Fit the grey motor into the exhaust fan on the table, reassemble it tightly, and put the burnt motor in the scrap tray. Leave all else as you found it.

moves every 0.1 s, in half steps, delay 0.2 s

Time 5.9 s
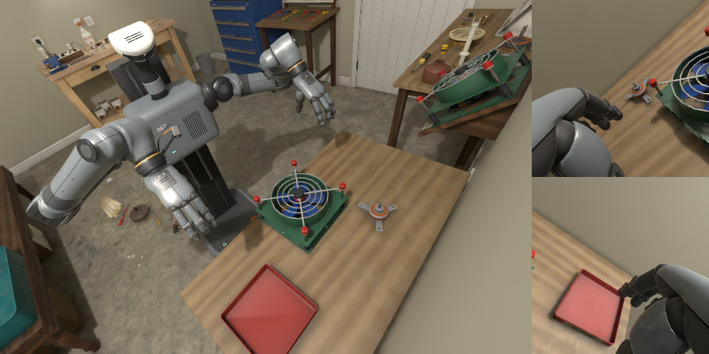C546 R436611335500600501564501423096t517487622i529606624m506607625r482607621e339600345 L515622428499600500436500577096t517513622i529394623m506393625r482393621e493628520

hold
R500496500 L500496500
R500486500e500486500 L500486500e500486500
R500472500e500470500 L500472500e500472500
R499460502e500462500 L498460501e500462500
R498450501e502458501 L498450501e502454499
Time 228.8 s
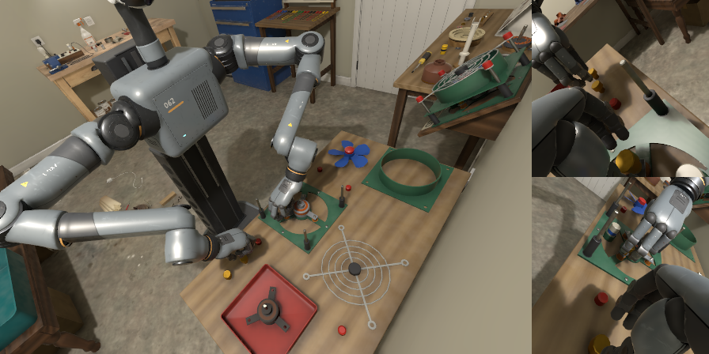C546 R447666334500600500580500560030t517524624i526570624m506570624r487540566e350576317 L481670370500600500575500566038t516481624i526426624m506426624r487460566e521582462

L488500469
R498500499 L478498475t501494499
L467500484t502492499
L464500502t504492499
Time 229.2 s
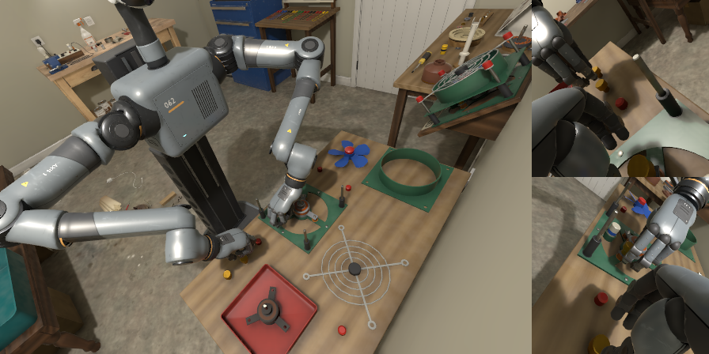C546 R447666334500600500580500560030t517524624i526570624m506570624r487540566e350576317 L479671363500600500575500566043t514486624i526426624m506426624r487460566e519584455

L465500519t506493500e502488501
L480502532t507497500
L501502538t506501501
L518502532t503503501
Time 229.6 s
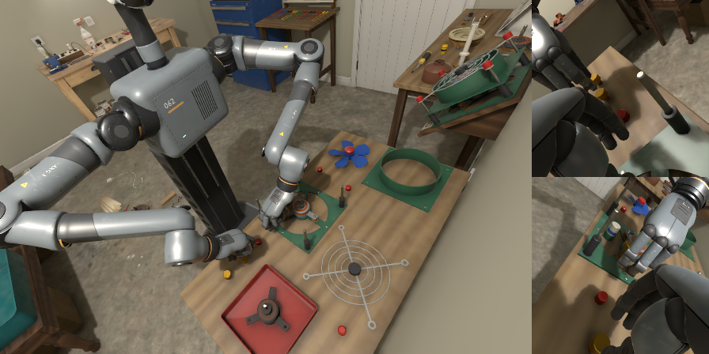C546 R446666333500600500580500559030t517524624i526570624m506570624r487540566e350576317 L473670362500600500576500566034t515476623i526426624m506426624r487460566e519583453

L529502521t500505501
L534502504t498507501
L534500489t496508501
L524500474t493508501
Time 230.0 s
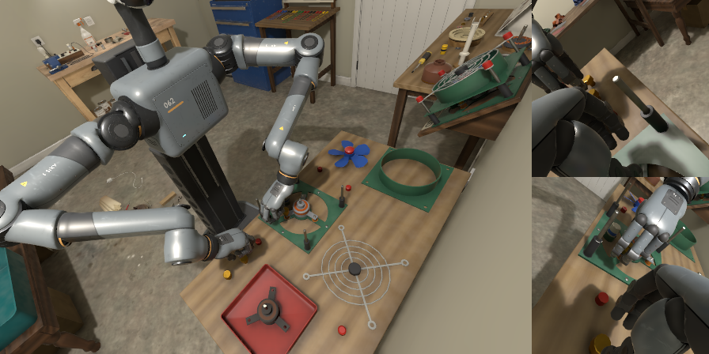C546 R446666334500600500580500559030t517524624i526570624m506570624r487540566e350576317 L475671369500600500575500566031t522474623i526426624m506426624r487460566e520582459

L511500462t492504500
L490500464t492498499
R499500498 L475498472t495494499
L465498490t498493499
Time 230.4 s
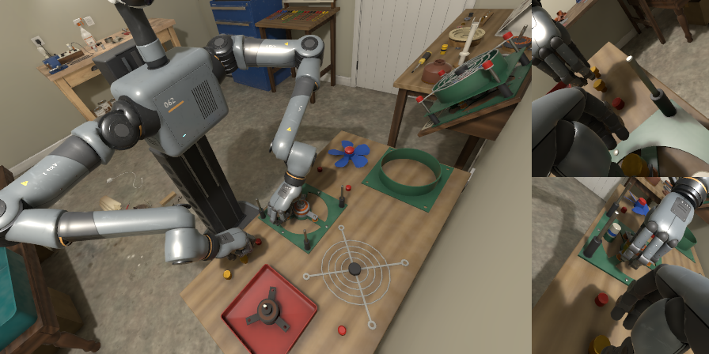C546 R447666334500600500580500560030t517524624i526570624m506570624r487540566e350576317 L480671364500600500575500566045t517488624i526426624m506426624r487460566e519584455

L465498506t502492500e499492489
L472500523t505493500e503484503
R499502502 L484502535t508495500e506492523
R499514502 L503504538t508501501e506496529
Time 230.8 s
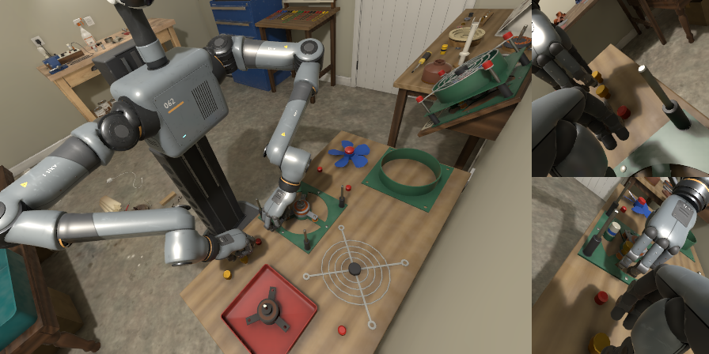C546 R446666333500600500580500559030t517524624i526570624m506570624r487540566e350576317 L474671362500600499576500565037t509480623i526426624m506426624r487460566e519582453

R499526502 L521504533t506505501
R500532500 L534504518t504509502
R500534500 L539504501t500512502
R501528498498500501500 L534502483t496513502
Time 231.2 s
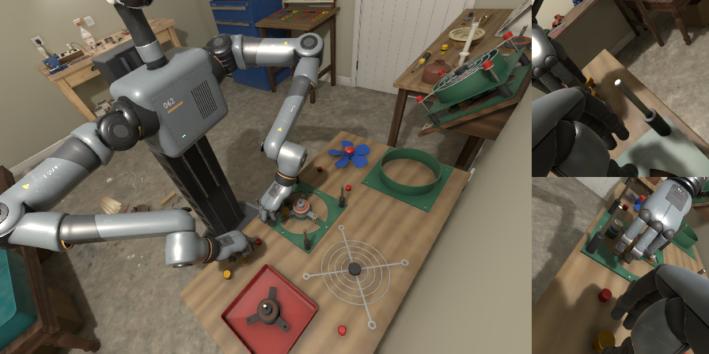C546 R446669334500600500580500559030t517524624i526570624m506570624r487540566e350580317 L474671369500600500575500566028t521471622i526426624m506426624r487460566e520582459

R501520498t500504500i500499500m500498500 L522500467t494510501
R501512498500500500500t500506500i500496500m500495500 L502498463t493504500
R499506498 L482498468t494498499
R496502499t500505500i500496500m500495500 L471498479t496494499
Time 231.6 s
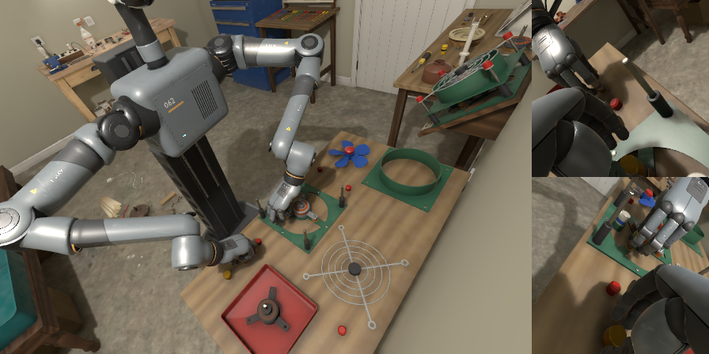C546 R446675334499600499580501560029t517525624i526570624m506570624r487540566e351583317 L480671366500600500575500566044t521487624i526426624m506426624r487460566e520583458

R498502501i500496500m500495500 L464498494t499491500
Rt500500499i500501501m500499500 L466498511t503489500
R498502501t501512496i500497499m500495498r500500499 L469500526t507488500e504484507
Rt502523492i499491497m500491496r500500497 L485502537t511491500e506486521
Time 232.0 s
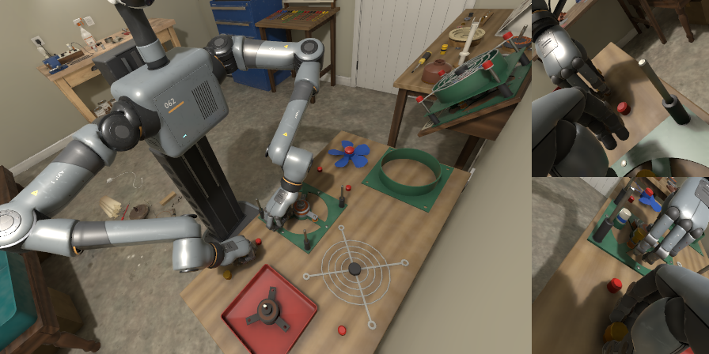C546 R446676333500600499580501560019t517529624i525566624m506565625r487540566e351583317 L476671362500600500575500566047t509490623i526426624m506426624r487460566e519584453

R499496504t503530488i499486495m500486494 L507502542t511499501
R503486503i499486495r500500497 L527502529t507504501
R504478501i499485495m500485493r500500497 L535502516t503508502
R502476499r500500497 L530498517t500511502
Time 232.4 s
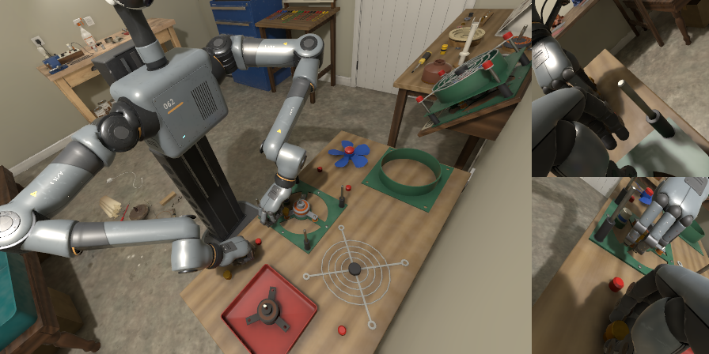C546 R445676333500600500580500559016t517532623i525565624m506564625r487540564e351583317 L473671367500600500576500565028t518471622i526426624m506426624r487460566e520582456

R502476499r500500497 L522494519t496511502
R502484501 L517496505t495508500
Rr500501497 L518498489t496502500
Lt497499499
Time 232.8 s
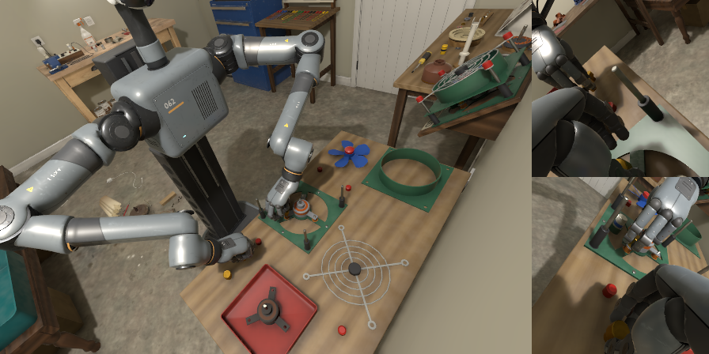C546 R446671333500600499580501560016t517533623i525565624m506564624r487540560e350580317 L479670371500600500575500566037t521480624i526426624m506426624r487460566e521581462

R499500498 L502500494
R498500499r500501499
hold
hold
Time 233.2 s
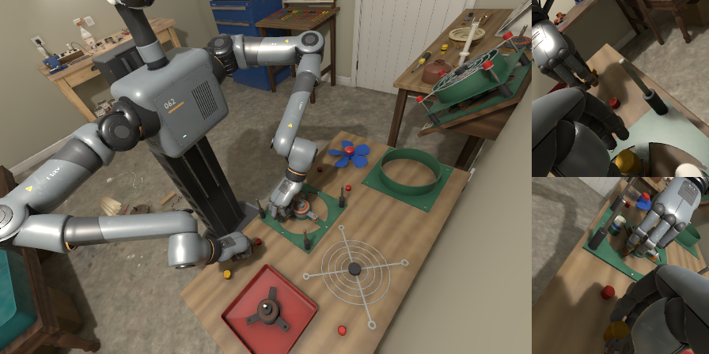C546 R446670333500600499580501560016t517533623i525565624m506564624r487541558e350579317 L481670369500600500575500566038t517481623i526426624m506426624r487460566e521582461

hold
L502500501
hold
L501500502
hold
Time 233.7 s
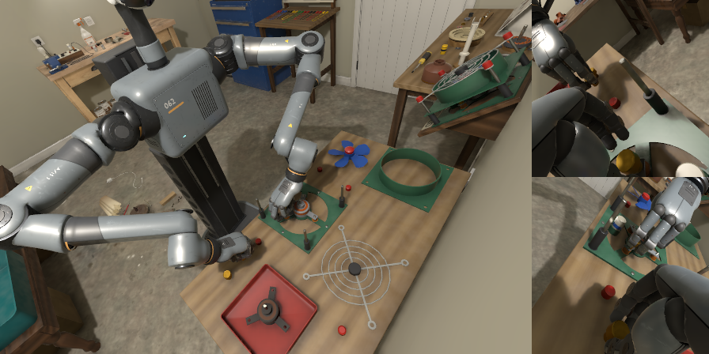C546 R446670333500600499580501560016t517533623i525565624m506564624r487542557e350579317 L481670370500600500575500566038t517481623i526426624m506426624r487460566e521581461

hold
hold
L501504504500504500500t500495500i500505500m500505500
L502506509500508500500t500490500i499511500m500511500
L500504506500510500500t500489500i499511500m500512500
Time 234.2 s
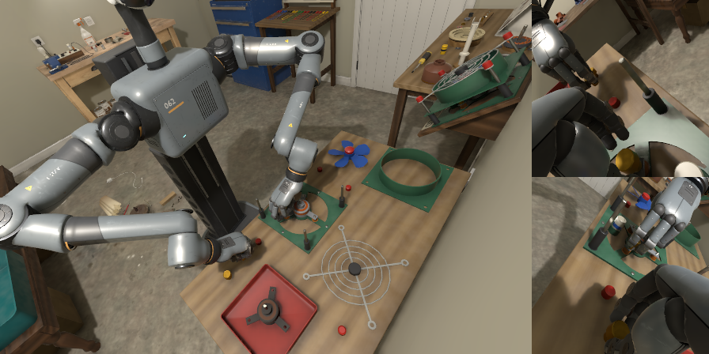C546 R446670333500600499580501560016t517533623i525565624m506564624r487542557e350579317 L481670370500600500576500566038t517481623i526426625m506426624r487460566e521582461

L499502504500512500500t500490500i499510500m500507500
L499504502500512500500t500498500i500505500m500499500
L501504502502512501500t501495499i500503499m500505498
L502504501502528499500t502479492i499511495m500513494r500499498e496506478
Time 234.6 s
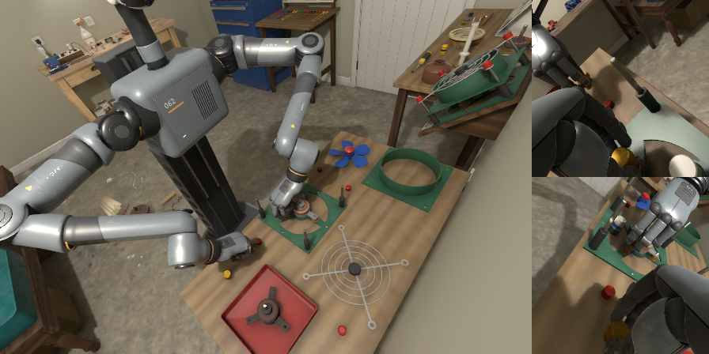C546 R446670333500600499580501560016t517533623i525565624m506564624r487542557e350579317 L481671371500600499581500559018t517471624i525437625m506435625r487460566e520583461

L502502501501548498500t504466484i499518492m500521490r500500497
R502500501 L504502501500574500500t505463482i498519492m500521490r500500497
L504500501500594500500t503470487i499515495m500518492r500500497
Rt505527489r500501499 L502500499500602500500t503472488i499514495r500500497e471514414
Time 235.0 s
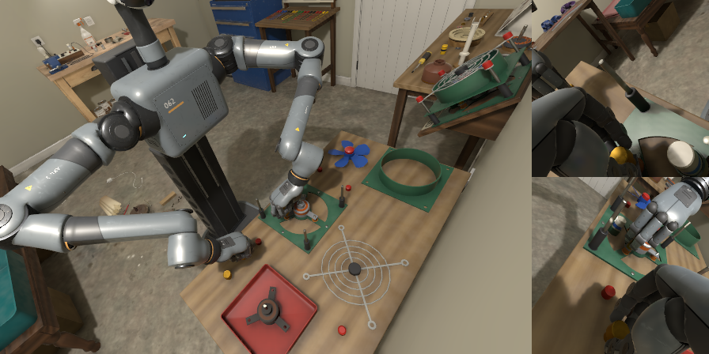C546 R446670333500600499580501560016t517533623i525565624m506564624r487542557e350579317 L481672371501600500591499540015t517469623i525439624m506436624r487459565e520585457

L501500498502604501500t504469485i499516493m500520491r500500497
L501500498501606498500t504465482i499518492m500521490r500500497
L501500498501606498500t504463481i498519492m500522489e455498418
L499500498501606498500r500499497
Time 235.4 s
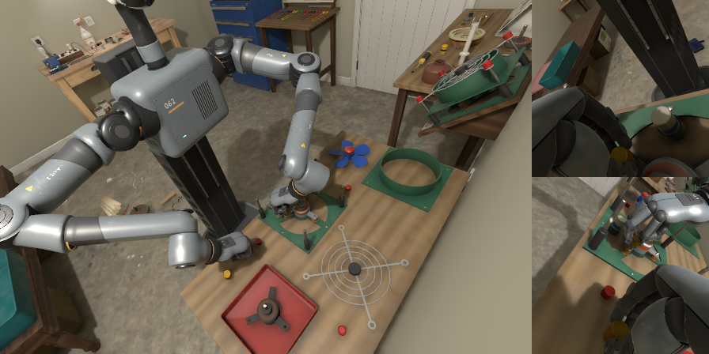C546 R446670334499600499580501560016t517532623i525565624m506564624r486543556e350579317 L482672371499600500595501467015t517469623i525439624m506436624r487460561e513590440

L498500499501602498500e463492448
R498498501 L496500499499584498500
L496500499499560498500m500520490r500499499
L498500499500532500500
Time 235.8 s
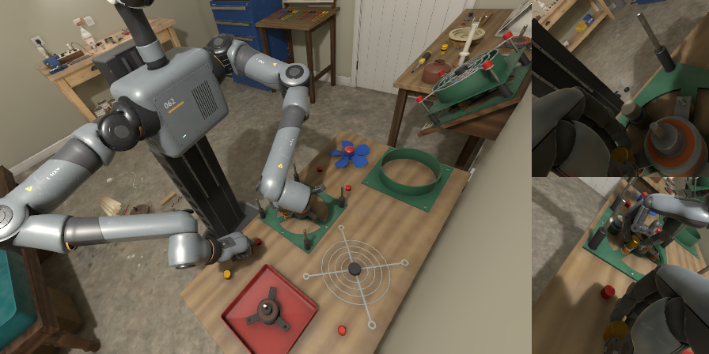C546 R446670333500600500580501560016t518532623i525565624m506564624r486543556e350579317 L483672370499600500536501407014t520469623i525439624m506438624r487459557e503589424

L499500502500512500500
L500500500500496500500t498463481r500499500
hold
hold
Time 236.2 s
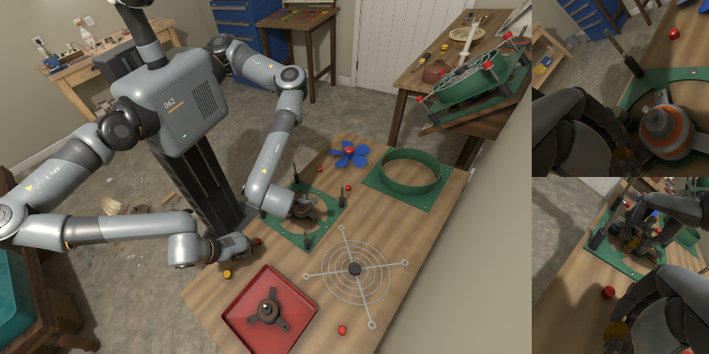C546 R446670333500600499580501560016t518532623i525565624m506564624r486543556e350579317 L482672370499600500517501401013t522468622i525439624m506438624r487458557e502589423

Lt497463481
hold
Lt497475490i499513495m500513494
L499498502t499494498i500503499m500503499
Lt500501500i500499500m500499500
Rt503527489 L500496500t500501500i500499500m500499500
